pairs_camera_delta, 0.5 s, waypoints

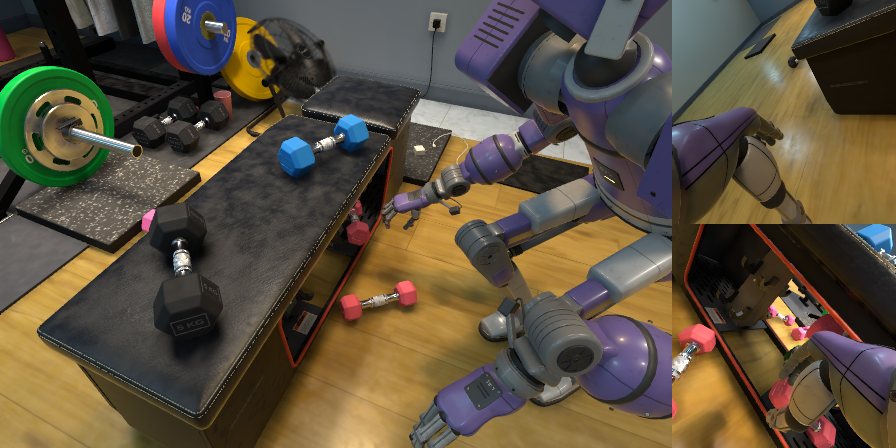R 187 3 1255, -21 64 74, -98 -13 -17, 41, tips 15 19 124, 21 75 125, 4 74 125, -12 76 122. L 174 301 621, 0 75 66, 94 -23 27, 96, tips 15 12 123, 21 -106 124, 4 -106 125, -13 -107 122. Camera 1052, 0 -75 -66

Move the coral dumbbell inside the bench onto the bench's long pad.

R: position x=+0 y=+19 z=+17 rotation rx=+0.1 ry=+0.4 rz=-0.4 grip=+1 thumb thumb_x=+0 thumb_y=+0 thumb_z=+0 index index_x=+0 index_y=+0 index_z=+0 middle middle_x=+0 middle_y=+0 middle_z=+0 ring ring_x=+0 ring_y=+0 ring_z=+0 | L: position x=+0 y=+18 z=+16
